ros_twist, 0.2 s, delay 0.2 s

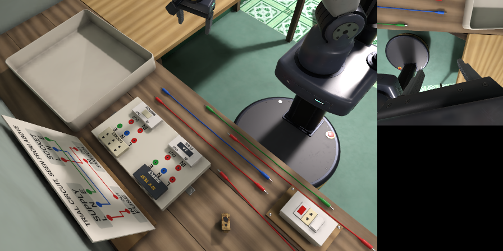R 326 -324 249, -11 -15 -98, 32 -94 11, 81. Camera 827 196 853, -33 -39 -86, -70 71 -6

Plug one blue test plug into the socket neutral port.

twist: {linear: {x: 0.062, y: 0.016, z: -0.089}, angular: {x: -0.29, y: 0.25, z: 0.61}}
gripper: {position: 0.066}
